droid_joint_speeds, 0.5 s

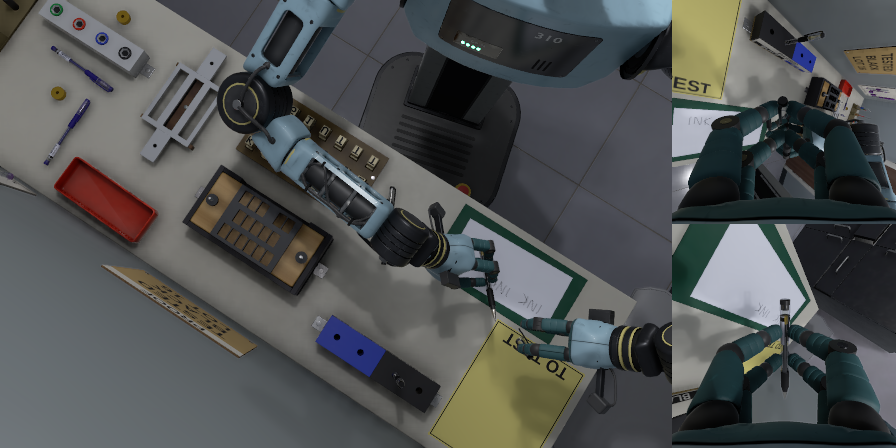R joints 54 26 -74 101 81 -52 -60, 404 108 115, -5 73 -68, -51 56 65, 3, tips 19 -8 130, 19 11 130, -19 11 130, -19 -9 130. L joints 55 65 -50 107 106 -68 131, 491 183 226, 17 -65 -74, 9 -74 67, 3, tips 19 8 131, 19 -11 131, -19 -4 130, -19 6 130. Torso joints 712. Base. Camera 525 -109 1186, -11 -4 -99, -32 95 -1

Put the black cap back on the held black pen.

[0.04, -0.02, 0.04, -0.07, 0.12, -0.07, -0.41, 1.00, 0.000, 0.000, 0.000, 0.000, 0.000, 0.000, 0.000, 0.000, 0.000, 0.000, 0.000, 0.000, -0.14, 0.06, -0.04, 0.14, -0.07, 0.17, 0.02, 1.00, 0.000, 0.000, 0.000, 0.000, 0.000, 0.000, 0.000, 0.000, 0.000, 0.000, 0.000, 0.000, 0.000, 0.000, 0.000, 0.000]
